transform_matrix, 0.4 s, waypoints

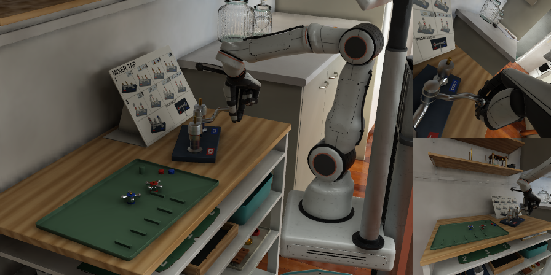R 397 -258 124, 0 -1 -100, -13 -99 1, 2, tips 21 58 175, 35 90 179, 9 73 177, -14 61 79, -31 59 72. Base. Camera 106 1601 857, 19 -90 -40, -98 -21 1
matrix: 0.991 -0.132 0.002 0.397 -0.132 -0.991 -0.005 -0.258 0.003 0.005 -1.000 0.124; gripper: 0.002; thumb: 0.021 0.058 0.175; index: 0.035 0.090 0.179; middle: 0.009 0.073 0.177; ring: -0.014 0.061 0.079; little: -0.031 0.059 0.072
base: 0.000 0.000 0.000

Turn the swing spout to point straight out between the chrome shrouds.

matrix: 0.981 -0.193 -0.009 0.397 -0.193 -0.981 0.002 -0.247 -0.009 0.000 -1.000 0.123; gripper: 0.000; thumb: 0.028 0.072 0.169; index: 0.029 0.064 0.170; middle: 0.009 0.071 0.176
